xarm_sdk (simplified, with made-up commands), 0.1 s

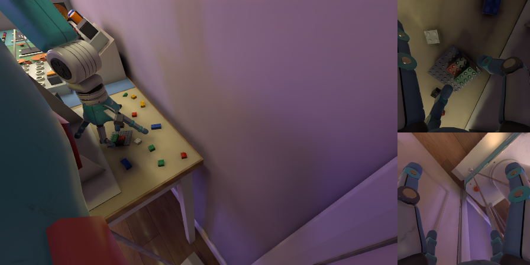R 122 -221 671, -1 0 -100, 0 100 0, 126, tips 0 -73 123, 72 0 123, 0 72 123, -72 0 123. L 186 477 832, 0 -1 -100, -60 -80 1, 51, tips 0 32 123, 90 0 114, 0 -32 123, -96 0 108. Base. Head 47 45. Camera 131 60 1188, 48 52 -71, 73 -68 0
right.set_servo_cartesian([121.8, -221.5, 670.5, -180.0, -0.6, -179.9])
right.set_gripper_position(850)
right.move_thumb(0.0, -72.6, 123.2)
right.move_index(72.4, 0.0, 123.3)
right.move_middle(0.0, 72.4, 123.3)
right.move_ring(-72.4, 0.0, 123.3)
left.set_servo_cartesian([186.5, 476.8, 831.8, 179.6, -0.7, -36.7])
left.set_gripper_position(343)
left.move_thumb(0.0, 32.1, 123.0)
left.move_index(90.0, 0.0, 113.9)
left.move_middle(0.0, -32.2, 123.0)
left.move_ring(-96.1, 0.0, 108.5)
base.move(0.0, 0.0, 0.0)
head.move(47.0, 45.0)

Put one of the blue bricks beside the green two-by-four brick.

right.set_servo_cartesian([121.6, -221.6, 670.5, -180.0, -0.6, -179.9])
right.move_ring(-72.3, 0.0, 123.3)
left.set_servo_cartesian([198.2, 474.4, 846.7, 179.5, -1.2, -44.7])
left.set_gripper_position(312)
left.move_thumb(0.0, 28.1, 123.0)
left.move_index(96.0, 0.0, 108.9)
left.move_middle(0.0, -28.2, 123.0)
left.move_ring(-96.3, 0.0, 108.4)
base.move(0.2, 0.0, 0.0)
head.move(46.9, 44.9)
